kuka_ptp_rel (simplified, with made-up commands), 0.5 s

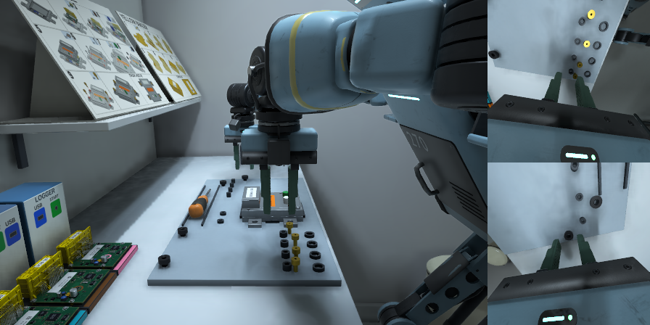R joints 116 47 -85 100 -93 92 -38, 531 -251 61, 1 0 -100, 100 1 1, 32. L joints 135 54 -99 121 99 -88 -26, 439 237 113, 1 0 -100, -100 3 -1, 28. Torso joints 363. Base. Camera 451 759 308, 8 -97 -23, -100 -7 -4

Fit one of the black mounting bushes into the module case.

R: PTP_REL {A1 0.09, A2 0.03, A3 0.08, A4 -0.02, A5 0.06, A6 0.08, A7 -0.05}
L: PTP_REL {A1 -0.85, A2 11.11, A3 -1.41, A4 -2.77, A5 -2.67, A6 -0.71, A7 -13.71}
SET_torso({t1 -0.9})
